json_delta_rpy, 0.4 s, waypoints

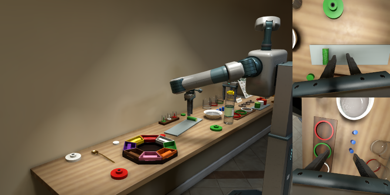R 465 -340 122, 0 0 -100, 100 0 0, 95. L 529 174 100, -1 0 -100, -29 96 0, 39. Base. Camera -639 1829 764, 68 -68 -26, -71 -71 -1

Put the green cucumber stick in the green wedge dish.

{"right": {"position": {"x": -0.1, "y": 0.0, "z": -0.1}, "rotation": {"roll": 0.2, "pitch": -0.1, "yaw": 0.0}}, "left": {"position": {"x": 30.4, "y": -77.2, "z": -1.3}, "rotation": {"roll": 0.0, "pitch": -0.5, "yaw": -9.6}}, "base": {"forward": 0.0, "left": -0.6, "turn_left": 0.0}}
